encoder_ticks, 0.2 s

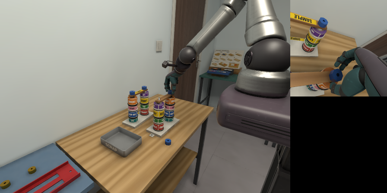R joints 63 43 54 128 62 -40 -67, 460 -131 1011, -1 0 -100, 85 -52 0, 38, tips 14 20 124, 24 74 125, 6 73 125, -10 41 66, -21 39 60. Torso joints 816. Base. Camera 61 599 1283, 59 -73 -35, -78 -63 0
2761,2541,2665,3503,2752,1590,1281,38,14,20,124,24,74,125,6,73,125,-10,41,66,-21,39,60,816,0,0,2048

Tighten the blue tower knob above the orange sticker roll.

2835,2513,2599,3470,2612,1935,1023,39,14,20,124,25,74,125,6,73,125,-10,41,66,-21,39,59,815,0,0,2048
